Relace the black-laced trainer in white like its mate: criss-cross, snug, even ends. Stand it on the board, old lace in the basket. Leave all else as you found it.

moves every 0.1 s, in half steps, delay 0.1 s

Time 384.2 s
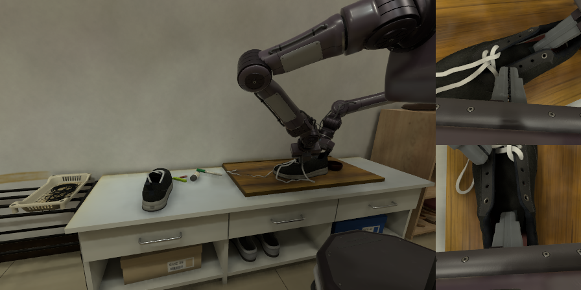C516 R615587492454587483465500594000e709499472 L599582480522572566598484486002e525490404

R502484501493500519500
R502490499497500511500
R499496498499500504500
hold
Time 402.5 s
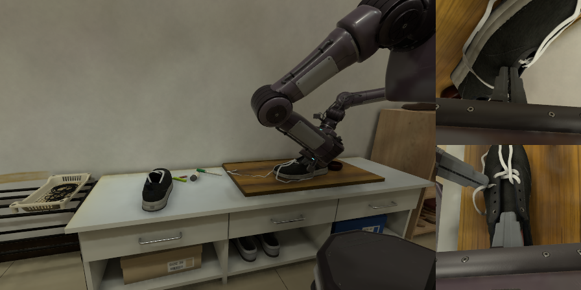C516 R613574492448583481465500594000e713495473 L601582477499558581422448536002e535513392

hold
L499498498500500500510
L499498498500500500508
hold
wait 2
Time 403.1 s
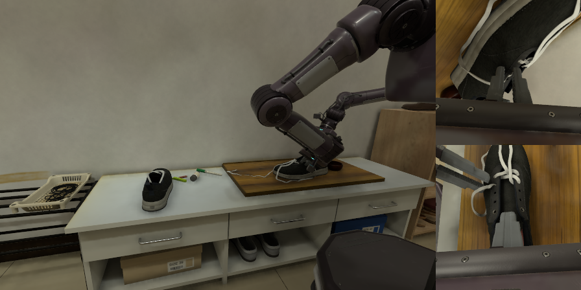C516 R613574492448583481465500594000e713495473 L600582477499559581422449536010e535513391

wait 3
L501494496
L502488485e494494502
R495496497496500507500 L501486481499504502500
R488492495492500521500 L495484485498516509500
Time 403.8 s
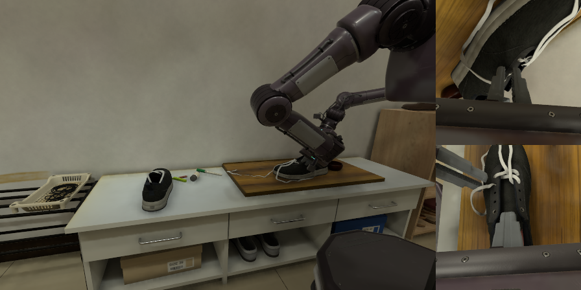C516 R613574492447582480465500594000e713496472 L601580475499559581422449536010e534511391

R486490494489500532500 L493484490498530513500
R485488492487500535500 L493486496497542520500
R488490493491500528540 L492488502496548522500
R495496497 L493490504494550523500
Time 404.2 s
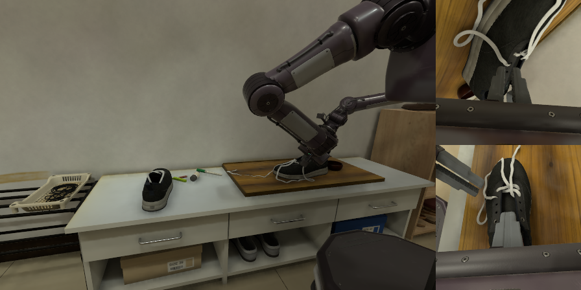C516 R610572491430567474465500594000e718500469 L599577474512561578441441555010e526501389

L496490507495552524500
L497492511495552524500
L500492515494552523500e488462522
L498492515495552524500e492466529
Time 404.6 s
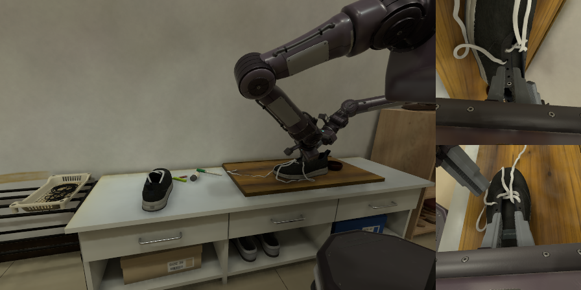C516 R609572491428565474465500594032e718500469 L598576476529568568478436574010e522491390

R501502498 L500494513495552524500
R501512498 L500498513495550524500
R502518499 L500498513495550524500
R502518499 L501500510495552524500
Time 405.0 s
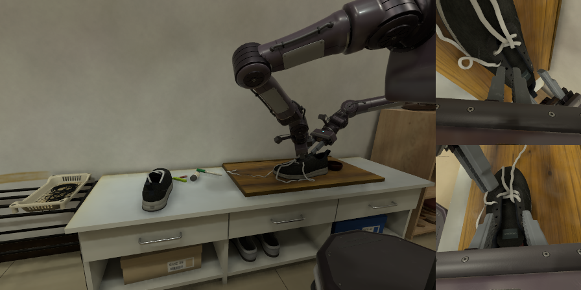C516 R609574490428565474465500594040e717501468 L597575480539576551520438576010e522486398

R502514499 L503502510495552524505
L503504510493550525500
L503508510493550525500e524482568
L502508508494550523500
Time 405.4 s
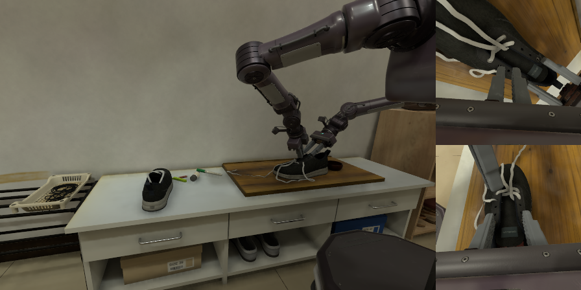C516 R609575491428564473465500594040e716502468 L598575482541586532559449563010e526483411

L501506510494552523500
L501508510495550524500
L502506506497538520500
L501500502498518509500
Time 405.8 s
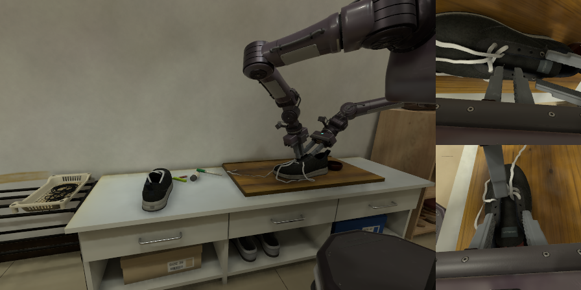C516 R609575491428564473465500594040e716502468 L598578484533593514586464536015e533480423

hold
hold
hold
L501506502507498502497
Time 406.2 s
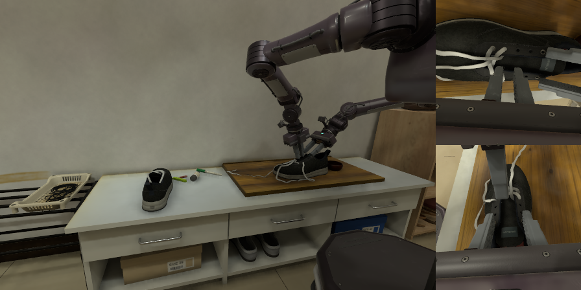C516 R609575491428564473465500594040e716502468 L598578484532594512588466533015e533479424

L501512502514494504495
L500516500516494506500
L501514502516494506500
L501514504509496504500
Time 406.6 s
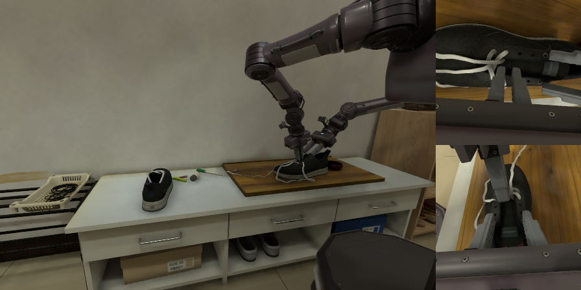C516 R609575491428564473465500594040e716502468 L598581485528593524588466533009e532482421

L503516503
L506516507
L508522506500500500491
R500506500500500500500 L506524507
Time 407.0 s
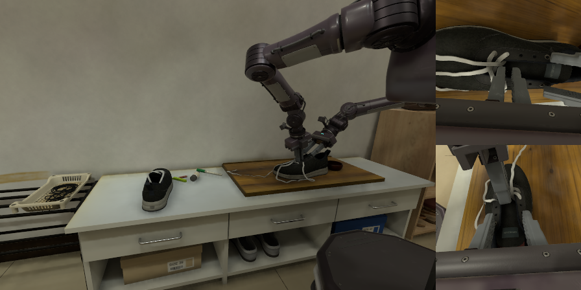C516 R609575490428564474465499594040e716502468 L599581486528593525588464532000e533482422

hold
hold
L496518501
L493510498
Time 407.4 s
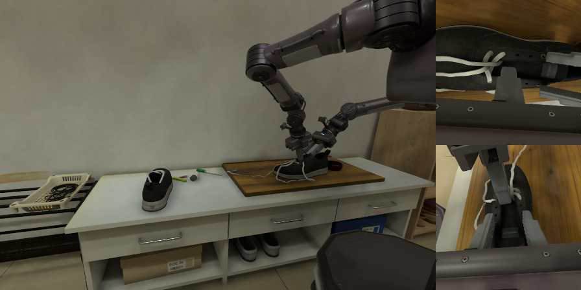C516 R609575490428564473465499594040e716502468 L599581486529593524588464532000e533482422

L491500496
R504506501 L490490495499500502513
L496480495489504497500
L503476495477508492500
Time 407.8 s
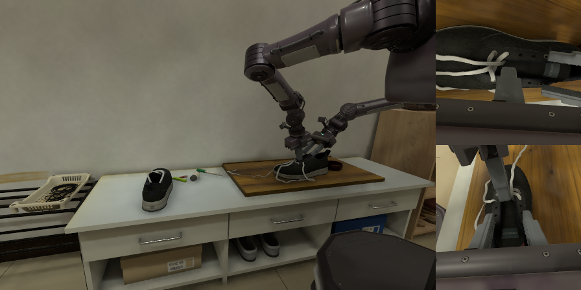C516 R609575490428563473465500594041e716502468 L598579485529593520588465532000e532481422

L503486497482506495500
hold
L501498498
Le504494505
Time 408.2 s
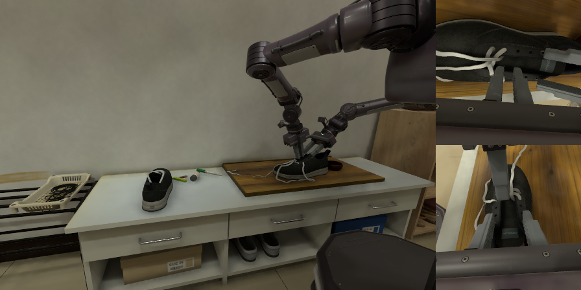C516 R609575490428563473465500594040e716502468 L598578484532594512588466533013e534480424

hold
hold
hold
hold
L499506502502500501500
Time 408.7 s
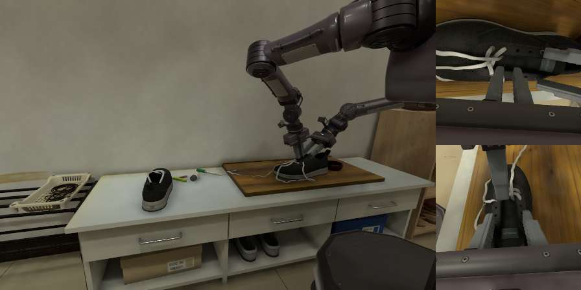C516 R609575490428563473465500594040e716502468 L598578484532594512588466533013e534479424

L497512505507498502497
L499512504509496502500
L499512504509496502500
L501514504505498503500
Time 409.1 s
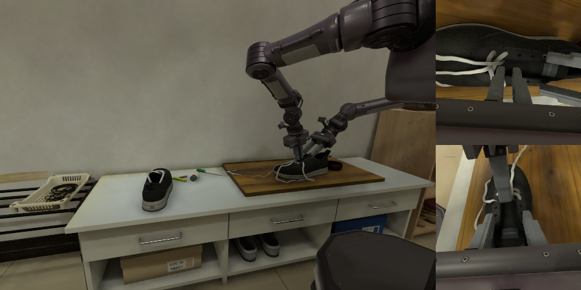C516 R609576490428563473465500594040e716502468 L598580486530594518588465533010e533481423

L506518505
L507520504
L505518503
L504508499
